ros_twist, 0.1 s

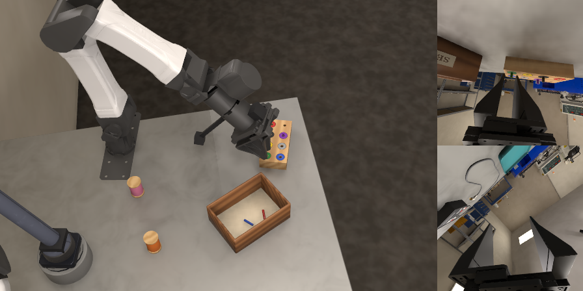R 270 -327 127, 95 27 -14, -18 87 46, 75. L 396 246 42, 68 -20 -71, 28 96 0, 22. Camera 417 -472 1009, -10 60 -79, 100 5 -8

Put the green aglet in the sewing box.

right_twist: {linear: {x: 0.000, y: 0.000, z: 0.000}, angular: {x: 0.00, y: 0.00, z: 0.00}}
right_gripper: {position: 0.075}
left_twist: {linear: {x: 0.000, y: 0.000, z: 0.000}, angular: {x: 0.00, y: 0.00, z: 0.00}}
left_gripper: {position: 0.022}
